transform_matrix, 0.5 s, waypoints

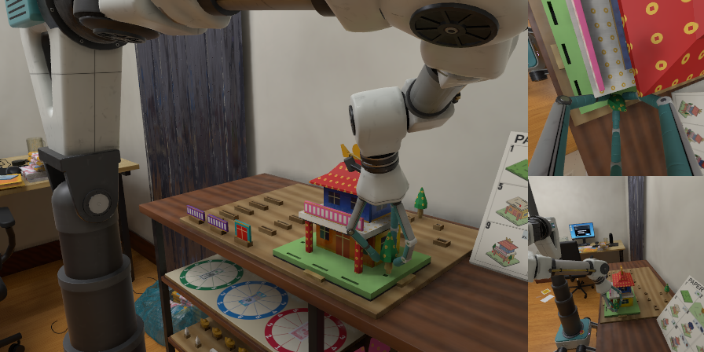R 434 -325 74, 33 10 -94, 69 -70 17, 28, tips 0 -20 199, 17 10 199, -18 11 199. Base. Camera -213 -733 432, 63 74 -26, 75 -65 -4
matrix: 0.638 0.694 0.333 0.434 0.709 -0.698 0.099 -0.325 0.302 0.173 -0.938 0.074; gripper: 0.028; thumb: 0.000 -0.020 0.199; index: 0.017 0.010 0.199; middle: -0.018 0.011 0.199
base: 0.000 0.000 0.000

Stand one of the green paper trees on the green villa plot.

matrix: 0.668 0.674 0.315 0.435 0.689 -0.720 0.079 -0.318 0.280 0.164 -0.946 0.067; gripper: 0.013; thumb: 0.000 -0.015 0.198; index: 0.010 0.007 0.197; middle: -0.010 0.006 0.197
